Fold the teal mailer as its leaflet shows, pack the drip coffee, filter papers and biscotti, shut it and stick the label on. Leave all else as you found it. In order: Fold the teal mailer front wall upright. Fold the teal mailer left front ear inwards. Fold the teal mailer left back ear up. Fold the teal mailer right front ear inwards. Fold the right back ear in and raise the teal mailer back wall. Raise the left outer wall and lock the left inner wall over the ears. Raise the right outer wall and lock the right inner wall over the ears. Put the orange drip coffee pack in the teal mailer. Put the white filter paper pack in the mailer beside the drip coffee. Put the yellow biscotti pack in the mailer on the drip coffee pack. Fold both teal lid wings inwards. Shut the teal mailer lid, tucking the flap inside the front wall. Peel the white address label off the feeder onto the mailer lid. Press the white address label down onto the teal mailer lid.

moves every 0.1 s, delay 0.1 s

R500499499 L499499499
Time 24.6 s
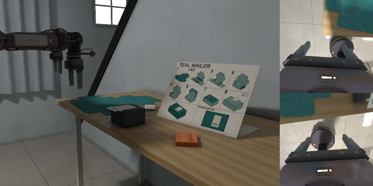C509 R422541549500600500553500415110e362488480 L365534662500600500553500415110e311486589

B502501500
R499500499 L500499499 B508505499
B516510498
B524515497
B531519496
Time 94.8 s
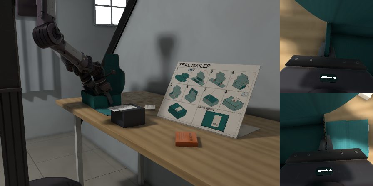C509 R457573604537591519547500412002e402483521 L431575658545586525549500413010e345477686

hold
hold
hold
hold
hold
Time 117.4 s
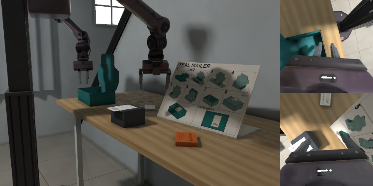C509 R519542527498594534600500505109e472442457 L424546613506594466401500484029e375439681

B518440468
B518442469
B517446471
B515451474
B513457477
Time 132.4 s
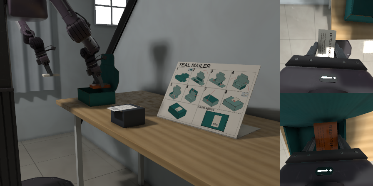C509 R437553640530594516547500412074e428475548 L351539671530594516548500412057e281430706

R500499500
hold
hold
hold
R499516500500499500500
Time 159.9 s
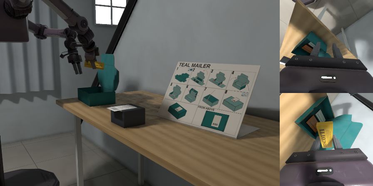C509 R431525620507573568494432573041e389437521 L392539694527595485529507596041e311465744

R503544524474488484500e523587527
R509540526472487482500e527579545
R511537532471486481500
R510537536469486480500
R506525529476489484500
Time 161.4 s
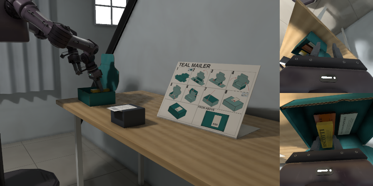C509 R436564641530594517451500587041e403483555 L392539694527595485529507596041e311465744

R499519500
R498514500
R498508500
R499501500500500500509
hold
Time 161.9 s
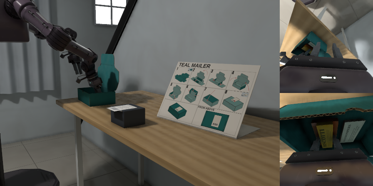C509 R436572641530594517451500587041e402485556 L392539694527595485529507596041e311465744

hold
hold
hold
hold
hold
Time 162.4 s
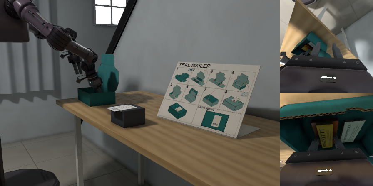C509 R436572641530594517451500587050e402485556 L392539694527595485529507596041e311465744

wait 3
R499500499
hold
R499499499
hold
hold
R499497500 L499499504500502500500
R498485499 L503495527501510499500
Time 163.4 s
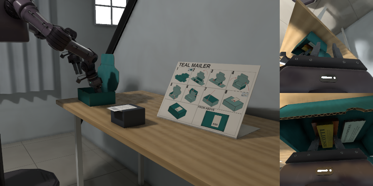C509 R436572641530594517451500587050e402485555 L392539694527595485529507595041e311464744

R497470498 L507490551501519499500
R495458499 L507487563501524498500
R495455499 L507488564501526498503
R497471498 L507488564501526497500
R498490498 L508488562501526497504e519478498
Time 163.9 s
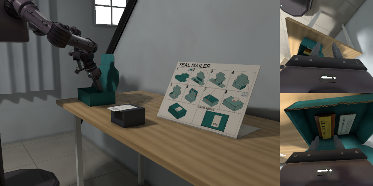C509 R435554640530594517451500587050e404480553 L396534723522595477564504577041e309455747

R499499499 L508488560500522497500e527473494
L508488557500517497500e532471488
L504492537501510498500e525481489
L501495513
hold
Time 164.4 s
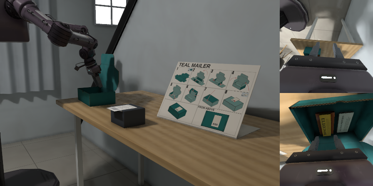C509 R435554640530594517451500587050e404480553 L401529750518594471584501554045e320444744

hold
hold
hold
hold
hold
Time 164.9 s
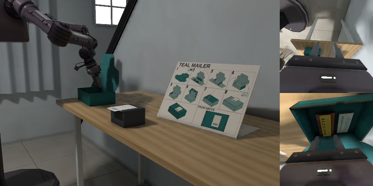C509 R435554640530594517451500587050e404480553 L400529750518594471584500554045e319444744

hold
hold
hold
L498499498
L498499497
hold
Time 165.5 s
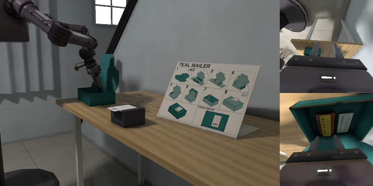C509 R435554640530594517451500587050e404480553 L400529750518594471584500554045e319444744

hold
L498499499
R499496499e501497503 L498495499e503497498
R499489499e501490503 L499488499e504490498
R499483500e501484503 L499483499e504484498
R499482500e500483503 L498483499e504484498
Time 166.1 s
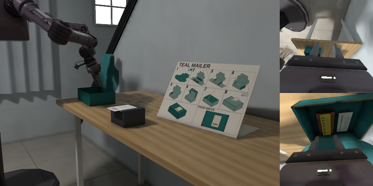C509 R435548640530594517451500587050e404476553 L400524750518594471584500554045e319440745

R499487499e500489503 L498488499e505489498
Re500496503 L498495499
hold
hold
hold
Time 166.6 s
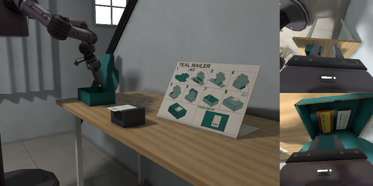C509 R435546640530594517451500587050e404472553 L400522750518594471584500554045e319437744

hold
B499498500
B497490498
B495478496
B492465494
B488455492
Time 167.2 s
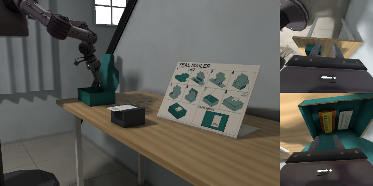C509 R436546634530594516452500588050e406472543 L402522744518594470584500554045e323437736

B486448490
B485445489
B486445490
B487449491
B488455492
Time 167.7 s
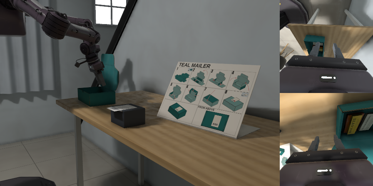C509 R447546598530594516455500589050e412472511 L417521709517594471587500550045e336437706

B490465493
B494476495
B497489497
hold
hold
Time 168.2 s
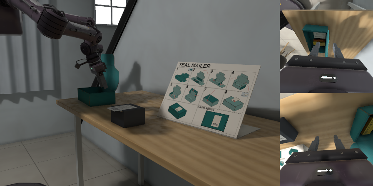C509 R451546581531594515457499590050e414473498 L423522693516594470588500548045e342437694

hold
hold
hold
hold
hold
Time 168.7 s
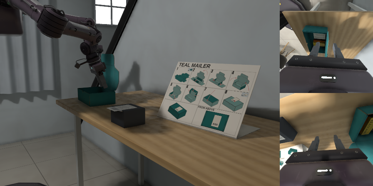C509 R450546582531594515457500590050e414472498 L423522694516594470587500548045e341437694

hold
hold
R506492513500482503500
R513486524501463506497
R516484528503456505500
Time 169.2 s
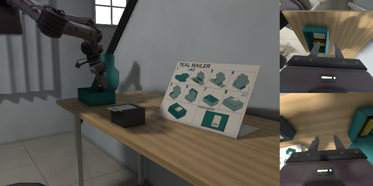C509 R453543587521595522434497575050e417471501 L423522694516594470587500548045e341437694

R514485527505455504500
R513485526508454502500
R513484526511454500500
R513484526513455498500
R513485527515457497500e518481541
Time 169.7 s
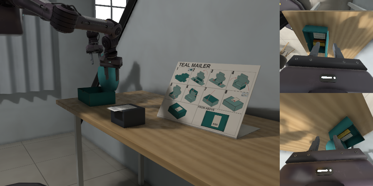C509 R462536602490590543401490498047e425465514 L423522694516594470587500548045e341437694

R514485528516463497497e519472547
R516483529515470496497e516469555
R511486519510481496497e509478543
R504493507504493498497e503490522
R498499498501499500497e501498509
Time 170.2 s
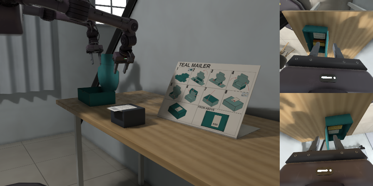C509 R469529614472581552412500452044e431453532 L423522695516594470587500548045e341437694

R497499497500500500500e500500507
hold
hold
hold
hold
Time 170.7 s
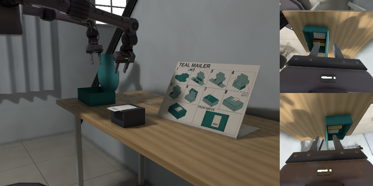C509 R469529614472581552412500452044e431454532 L423522694516594470587500548045e341437694

hold
hold
hold
hold
R497499498
hold
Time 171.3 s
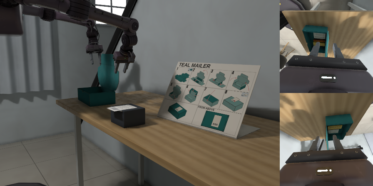C509 R468529614472581551412500452044e431454532 L423522694516594470587500548045e341437694

hold
R493511507500501501491 L504513496499500501490e519504489
R490522515499501502476e497502526 L509527494499501502475e530509480
R490524516e498501526 L509528492
R493517512500500500460e498501519 L505521493500500500460
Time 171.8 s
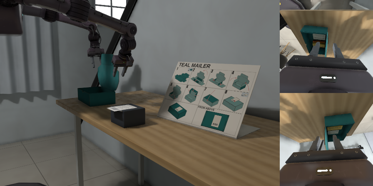C509 R466537619471581551412498453033e430455538 L426531692514594469588503548045e348440690

R493511506500500500467 L499514494500500500460
R495505502 L498506496500500499463
R495501500
hold
hold
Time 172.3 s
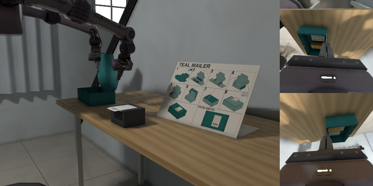C509 R465540621471581551412498453002e430455540 L427535691515594469588502548002e349442689

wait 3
L499499498
hold
hold
R492502498500506499500 L495500495501493499500
R489502496501514498500 L492500493501485498500
R485502496501523498500 L490500491501477499500
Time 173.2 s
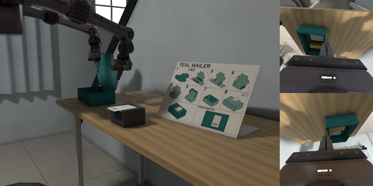C509 R463540620481581555406500467002e430458530 L425535690521594473580500561002e342443693

R483503497501531500500 L490500489500469499500
R482503499502538499500 L491500486500461498500
R481504502503543497500 L493502483500456496500
R483506505507545495500 L497504480500454492500
R487507508510544492500 L501505479501456488500
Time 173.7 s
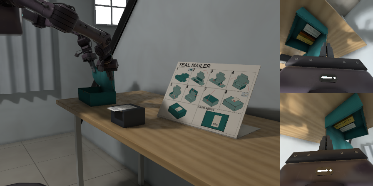C509 R455541620525578558406506534002e420470507 L421536684539592496522494597002e324450700

R494508509512540492500 L507507480500461486500
R500509510513535492500e490524519 L512508483500466485500
R504510510514530491500e497518530 L514508485500471483500
R508512508514524490500 L515510487500476481500
R511513507515521489500 L516511489501479479500e512514491
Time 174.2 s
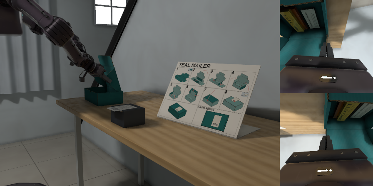C509 R455546625570556544445502584002e415481517 L427540676557577528459497591002e324461696

R513513506515517488500 L516513490502484479500e522505490
R518514504513510485500 L517515494505491480500e528502488
R521515502511505483500 L517516498508497480500
R521515499508501481500 L516516500510501482500
R520513497505497481500 L514515502512505485500e528516475
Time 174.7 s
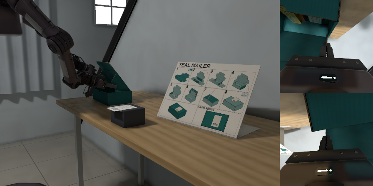C509 R464554627587522543457493590002e407491538 L436548673575548545446506584002e340464688

R515511497502497485500 L509511502511505489500e516519478
R508508498501499490500 L504506501507503493500e507515485
R503506498 L501502500e502508493
R501507498 L499500499501501499518e500504498
R501508497 L499499499e498503500
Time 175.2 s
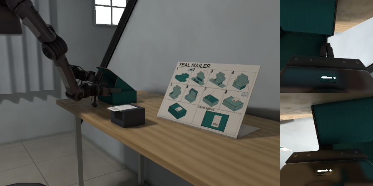C509 R468558627588507548452498588002e399495547 L439552674582535546451500587002e344470682

R501507497499501500500 L499498498e496503501
R501507497 L497498497e495503501
L495499497e494503502
L484493493499500499500e487503507
L468485487497499499507e476503513
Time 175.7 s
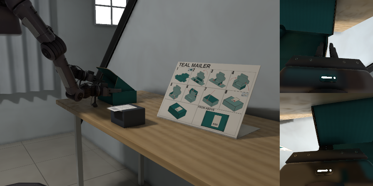C509 R469558627588506548452498588002e399495547 L435550672582534545451502587020e341471683

L458477496488495499500e462494525
L457469514476490498506
L470460519471487496500
L485453512472487496500
L498453504475488498507
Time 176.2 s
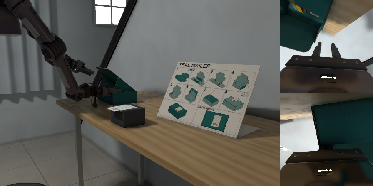C509 R469558627588506548452498588002e399496547 L417529676576551542437540566040e314462698

L508460498479489499500
L514467494482489499500
L517470492483489499506
L524476483481487499500e522531483
L533484474478484500500e542546468
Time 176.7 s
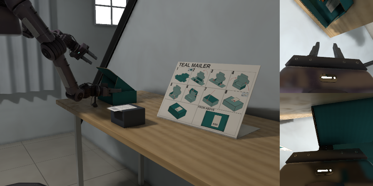C509 R469558627588506548452498588002e399496547 L425514672569562538428559536046e312468696

L539493467476481500507e555547455
L542502461475478500500e559541445
L544508458475476500507
L545510455475475501500
L538508460479479501500
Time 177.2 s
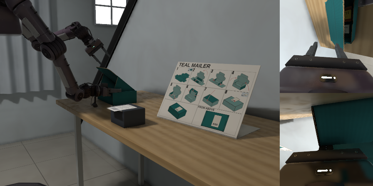C509 R469558627588506548452498588002e398495547 L448515651554579530425561474060e342488666

L520504477489488501500
hold
hold
hold
hold
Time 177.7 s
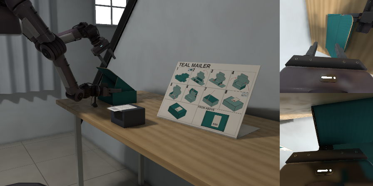C509 R469558627588506548452498588002e398495547 L453516646550582528428557460060e347488659

hold
L502500500
L503500501
hold
hold
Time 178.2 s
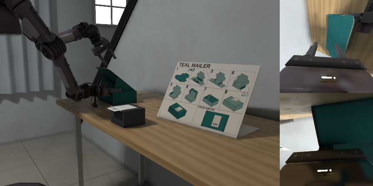C509 R469558627588506548452498588002e398495547 L454516646550582528428557461060e348487659

hold
L496509497500499500500
L492517496500498500500
L490520496500498500500
L491520495
L494522496
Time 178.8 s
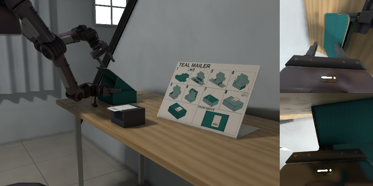C509 R469558627588506548452498588002e398495547 L450524644550582529429558459060e344489661

L497525498500500500489
L500526500
L502525501500500500497
L503523502
R500506497 L505522503500500500496
